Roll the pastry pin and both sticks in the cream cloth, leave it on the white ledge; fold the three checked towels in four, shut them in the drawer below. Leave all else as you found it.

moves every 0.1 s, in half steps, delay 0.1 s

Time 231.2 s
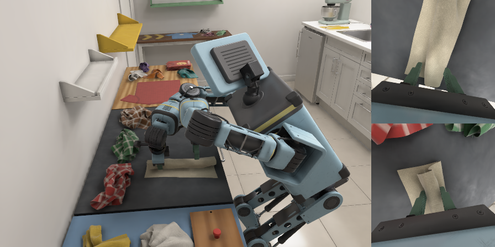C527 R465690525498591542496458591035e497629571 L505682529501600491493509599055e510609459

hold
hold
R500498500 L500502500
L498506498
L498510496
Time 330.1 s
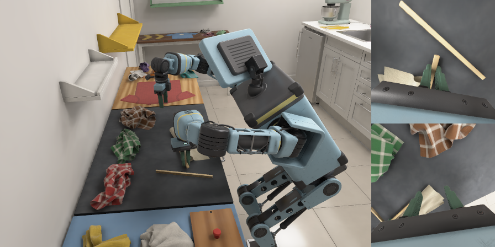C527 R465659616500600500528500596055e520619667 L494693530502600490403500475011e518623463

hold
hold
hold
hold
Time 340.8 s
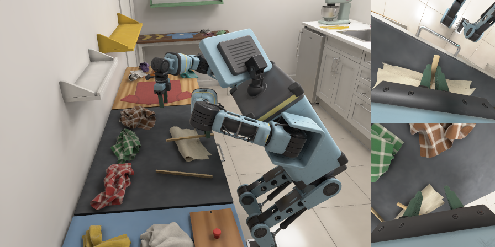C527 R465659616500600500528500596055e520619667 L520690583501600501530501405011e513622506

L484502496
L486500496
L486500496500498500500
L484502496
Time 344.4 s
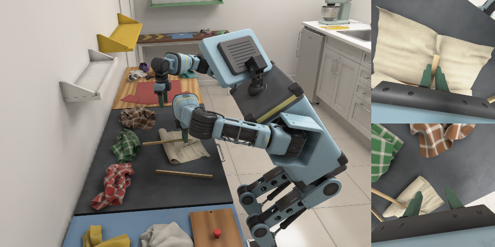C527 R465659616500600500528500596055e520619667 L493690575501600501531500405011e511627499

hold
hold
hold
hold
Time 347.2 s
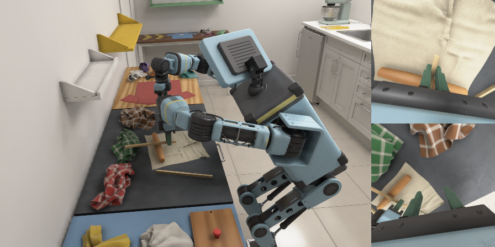C527 R465659616500600500528500596055e520619667 L472689568501600501531501405011e510631501

L482500496
L482502496
L484502496
L484502494
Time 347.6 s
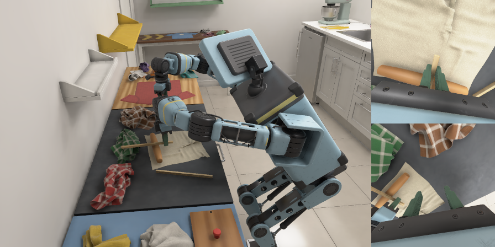C527 R465659616500600500528500596055e520619667 L468689567501600501531501405011e510631502

L482500494
L484500494498500500500
L484502494
L482502494
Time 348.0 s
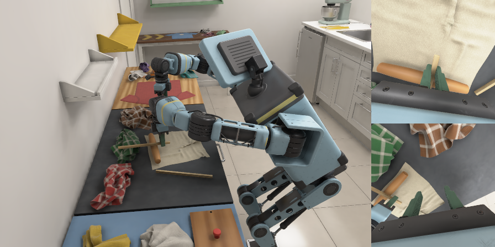C527 R465659616500600500528500596055e520619667 L464689566501600500530500405011e510632504

L486502496
hold
hold
hold
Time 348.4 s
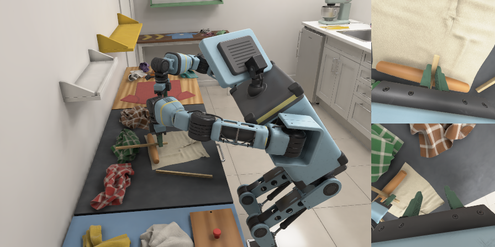C527 R465659616500600500528500596055e520619667 L462689566501600500531500405011e510633505

L504500502
L512500504
L520502506
L520500506
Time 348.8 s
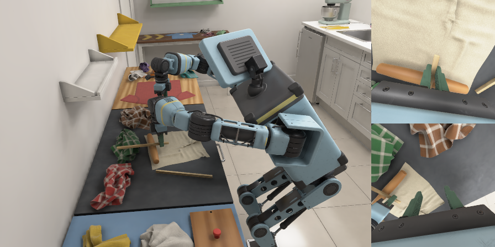C527 R465659616500600500528500596055e520619667 L465689566501600500531500405011e510632503

L520500506
L520502506
L520502504
L520502504
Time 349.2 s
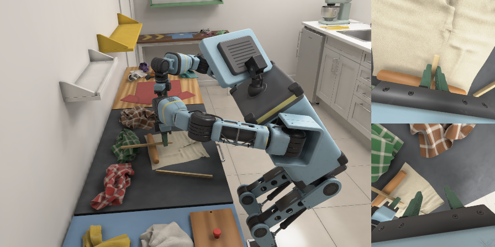C527 R465659616500600500528500596055e520619667 L469689568501600500531500405011e510631502

L522502507
L522502507
L520502506
L520502506
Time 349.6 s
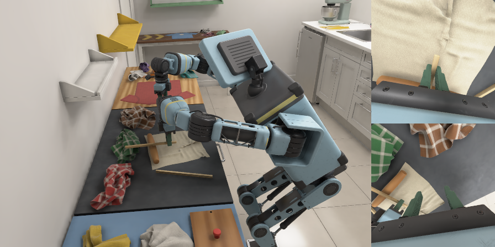C527 R465659616500600500528500596055e520619667 L474690569501600500531500405011e510631500

L520502506
L520502506
L520504506
L520502504
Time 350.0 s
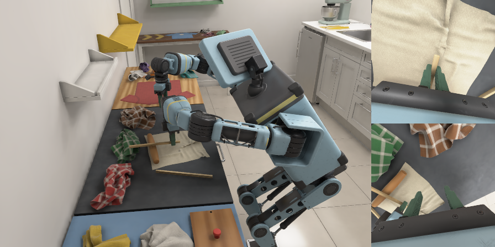C527 R465659616500600500528500596055e520619667 L478690570501600500530500405011e510630500

L520502504
L520502506
L520502506
L520502506
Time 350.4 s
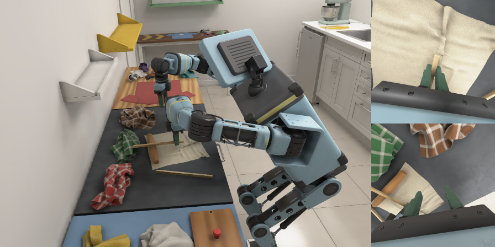C527 R465659616500600500528500596055e520619667 L483691571501600500530500405011e510630499

L520502506
L522504507
L520502506
L520502506
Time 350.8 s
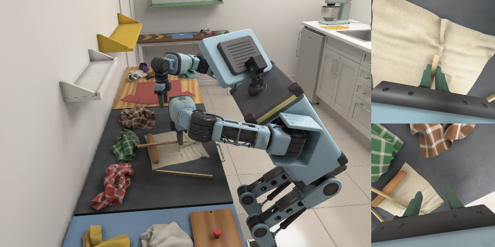C527 R465659616500600500528500596055e520619667 L487691573501600500531500405011e510629499

L520502506
L520502506
L520502504
L522502507
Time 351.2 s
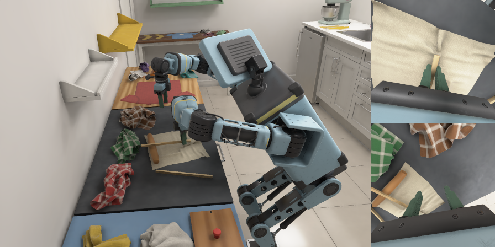C527 R465659616500600500528500596055e520619667 L492692574501600500530500405011e510629499

L520502506502500500500
L520502506
L520502504
L520502506
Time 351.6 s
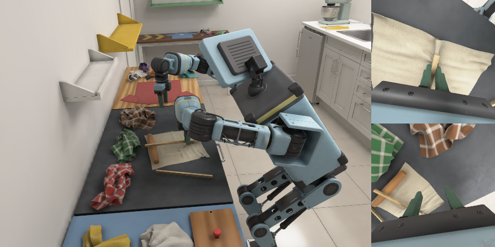C527 R465659616500600500528500596055e520619667 L496693575501600501531500405011e510629499

L520502506
L522502507
L520502506
L520502506
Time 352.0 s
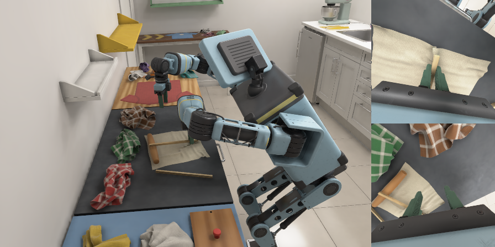C527 R465659616500600500528500596055e520619667 L501693577501600501531500405011e511628499

L520502506
L520504504
L520504504
L520502506
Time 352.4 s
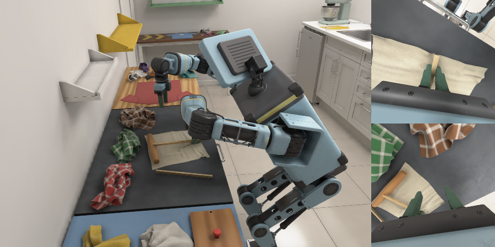C527 R465659616500600500528500596055e520619667 L506694578501600501531500405011e511628500

L522502507
L522502507
L520502506
L520502506
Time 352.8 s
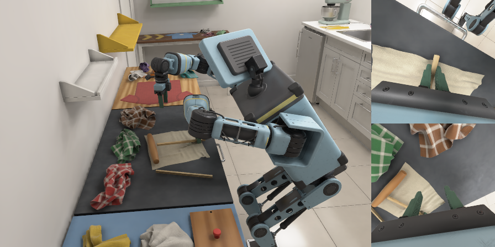C527 R465659616500600500528500596055e520619667 L510694579501600501531500405011e511628502

L516502504
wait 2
L500500500
hold
L500490500
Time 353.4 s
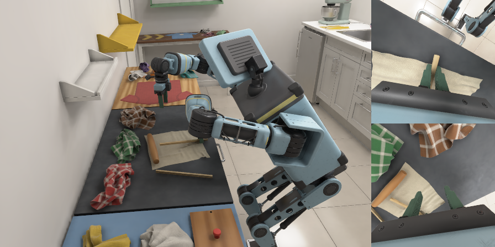C527 R465659616500600500528500596055e520619667 L512695580501600501531500405011e511628502

L500470498
L500458496500502500500
R500500500500502500500 L500460496500504500500
R500500500500506500500 L500470494498512498500
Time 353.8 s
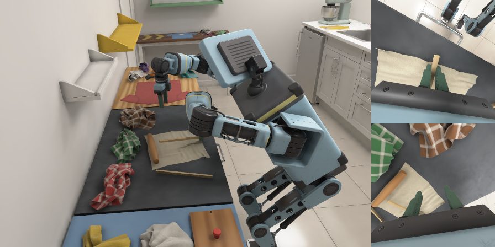C527 R465659616500600500528500596055e520619667 L512688579501600501530501404011e512624501

R498500500500510500500 L498480490500524498500
R496500498500514500500 L496486486500530498500
R496502496500516500500 L496488484498532498500
R494502496500516500500 L494490482498532498500
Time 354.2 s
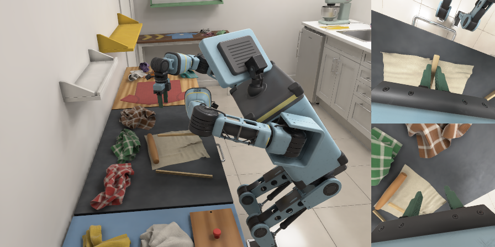C527 R465659616500600500536500593055e519619666 L512684577503600500512500401011e512624499

R492500496500514502500 L493490478500532498500
R490500494500514502500 L491492476500532498500
R490502492500516500500 L491492474500532498500
R490502492500516500500 L491494474500532498500
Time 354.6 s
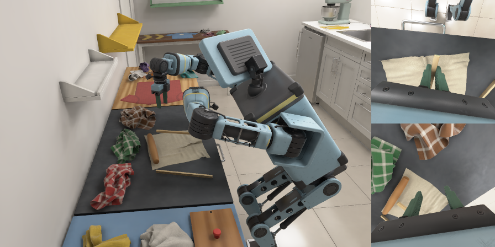C527 R463659615500600500547500588055e518619665 L510681572504600499486499401011e511625494

R490502492500514500500 L489494472498532498500
R488502492500514500500 L487496472498532498500
R488502492500516500500 L487496474500532498500
R488502490500516502500 L487498474500534498500
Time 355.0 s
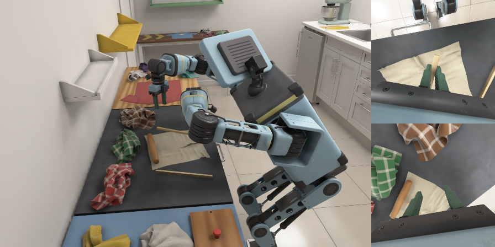C527 R460659613500600500557500582055e516619662 L507680566505600497462499407011e511626489

R490504490500514502500 L487498476500532500500
R488504490500516500500 L487500478498532500500
R488504488500518500500e492492482 L483500478498532498500
R486504482500518500500 L479504479500532498500
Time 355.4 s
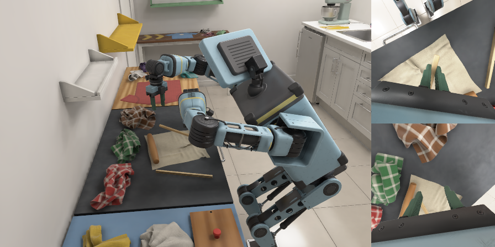C527 R458660610500600500567500574055e515618659 L504680560506600495440499420011e511628485

R487504480500520502500 L475508477500532500500
R487508476500520500500 L471512477498532500500
R485512474500520500500 L469514477498532500500
R483512470500520502500 L469516477498532500500
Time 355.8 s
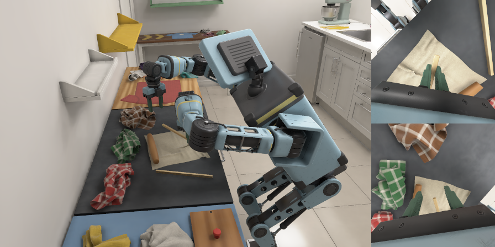C527 R455661605500600500577500563055e512618653 L498682556505600493422500437011e511631483

R483512470500522502500 L471518477500534500500
R485512470500522500503 L472518481500534500500
R487512470500520500500 L476518485498532500500
R487512472500518502500 L484516490498528500500
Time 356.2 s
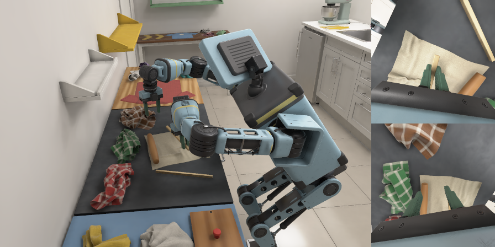C527 R451664599500600500587500550058e509619647 L492686551504600492409500459011e511634481

R487512476500518502500 L492516496500524500500e500502498
R489514476500516500500 L496516498500518500500
R489516474500514500500 L498516500
R489516474500514500500 L500518500
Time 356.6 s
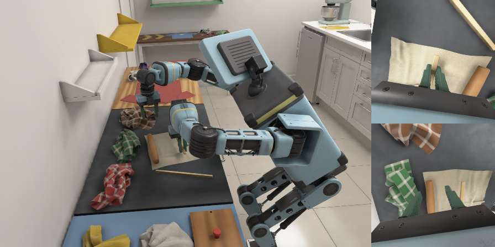C527 R448667593500600500593500538058e507621641 L490689550502599490403500475011e510635481

R491514476500514502500 L500518500
R493514480500512502500 L500514500
R494512484500512500500e498498484 L500510500
R496508490500510500500 L500508500
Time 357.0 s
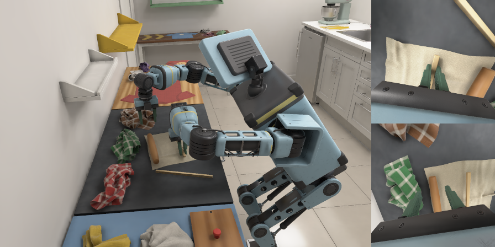C527 R446671588500600500596500528058e505622636 L490693550502599490403500475011e510637480

hold
R500500500
hold
hold
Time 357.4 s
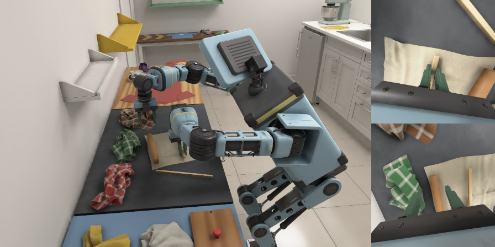C527 R446671587500600500597500525058e505621636 L490694550502600490403500475011e510637480

L500502500
L502504502
L502506502
hold
hold
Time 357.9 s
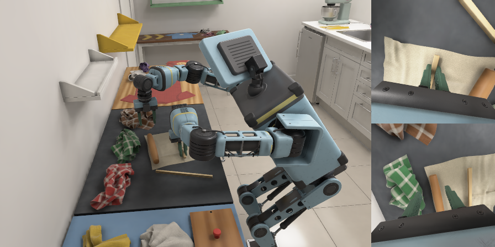C527 R446671587500600500597500525058e505621636 L490695550502599490403500475011e510638481

hold
L498500504
L498500508
L498500508
L498500506
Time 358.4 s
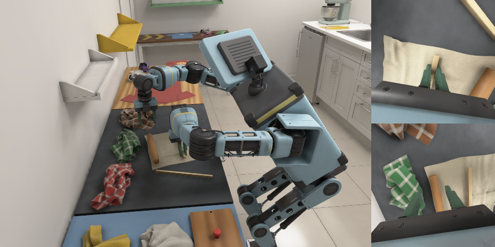C527 R446671587500600500597500525058e505621636 L490695551502599490403500475011e510638482

L498500504
hold
hold
L500500500502500500513
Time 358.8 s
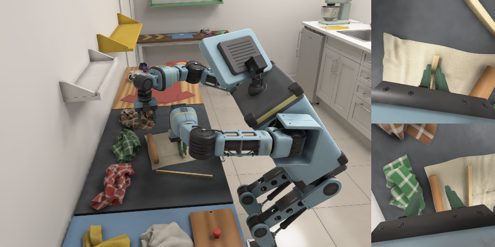C527 R446671587500600500597500525058e505621636 L489695552502600490403500475011e510638482

hold
hold
hold
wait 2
L500486500
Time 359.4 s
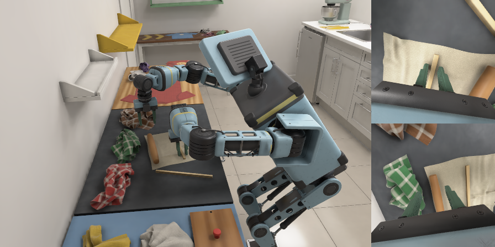C527 R446671587500600500597500525058e505621636 L489695552502600491403500475024e510638482

L500472500500500500503
L500466498
L500468494500498500500
R500502496 L500474490500486502500
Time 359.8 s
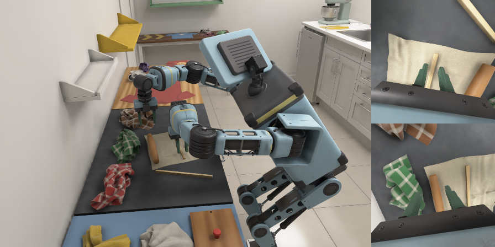C527 R446671587500600500597500525058e505621636 L489689552502600491403500474027e510634481

R502502490 L502482484502474502500
R504504482 L503486474504468502500
R505506478 L503488464504468502500
R507506474 L503490456504468502500
